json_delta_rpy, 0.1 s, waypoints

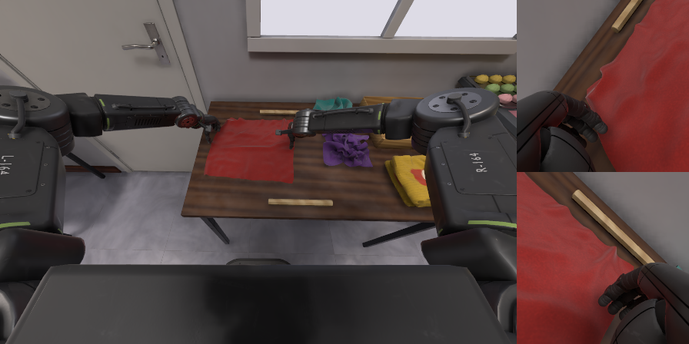R 615 -133 794, -1 1 -100, 100 -5 -1, 58, tips 12 4 104, 17 74 105, 3 75 105, -10 75 102, -23 76 91. L 628 186 812, -2 1 -100, -94 35 3, 58, tips 12 -4 105, 18 -75 105, 3 -75 105, -11 -75 102, -23 -76 91. Base. Head 0 58. Camera 124 0 1333, 53 0 -85, 0 -100 0

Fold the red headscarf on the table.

{"right": {"position": {"x": 1.1, "y": 4.2, "z": -1.8}, "rotation": {"roll": 0.0, "pitch": 0.0, "yaw": -0.1}, "grip": 0.73, "thumb": {"thumb_x": 0.1, "thumb_y": 0.1, "thumb_z": 0.0}, "index": {"index_x": 0.9, "index_y": 0.1, "index_z": 0.0}, "middle": {"middle_x": 0.0, "middle_y": 0.1, "middle_z": 0.0}, "ring": {"ring_x": 0.0, "ring_y": 0.2, "ring_z": 0.0}, "little": {"little_x": 0.0, "little_y": 0.2, "little_z": -0.1}}, "left": {"position": {"x": 14.7, "y": -11.9, "z": -4.9}, "rotation": {"roll": -0.6, "pitch": -1.4, "yaw": 8.5}, "thumb": {"thumb_x": 0.0, "thumb_y": -1.0, "thumb_z": 0.0}, "index": {"index_x": 0.0, "index_y": -0.2, "index_z": 0.0}, "middle": {"middle_x": 0.0, "middle_y": -0.7, "middle_z": 0.1}, "ring": {"ring_x": 0.0, "ring_y": -0.2, "ring_z": 0.0}, "little": {"little_x": -0.8, "little_y": -0.1, "little_z": 0.0}}, "base": {"forward": -0.1, "left": 0.4, "turn_left": 0.0}, "head": {"pan": 0.1, "tilt": -0.1}}
